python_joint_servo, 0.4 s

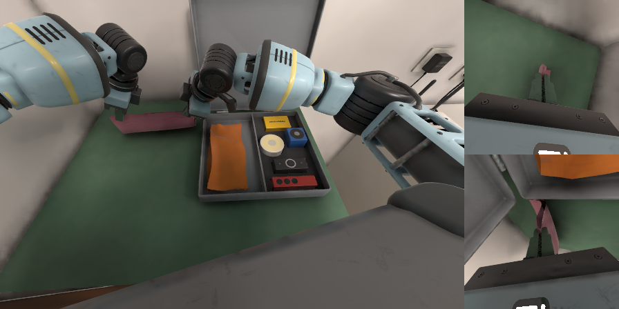R joints 114 22 -79 90 66 -61 -13, 640 10 83, 45 44 -78, -90 23 -38, 3. L joints 132 13 -105 60 77 -98 -52, 671 208 85, 12 49 -86, 99 -14 6, 3. Torso joints 305. Base. Camera 215 -19 415, 56 -15 -81, -26 -96 0
right.servo_j([1.994, 0.385, -1.386, 1.563, 1.153, -1.063, -0.232])
right.gripper.move(0.003)
left.servo_j([2.298, 0.234, -1.837, 1.054, 1.351, -1.716, -0.916])
left.gripper.move(0.003)
torso.move(0.305)
base.move(0.000, 0.000, 0.000)

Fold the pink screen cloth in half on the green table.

right.servo_j([1.956, 0.407, -1.405, 1.621, 1.294, -1.088, -0.230])
right.gripper.move(0.000)
left.servo_j([2.264, 0.332, -1.844, 1.283, 1.373, -1.764, -0.776])
left.gripper.move(0.002)
torso.move(0.304)
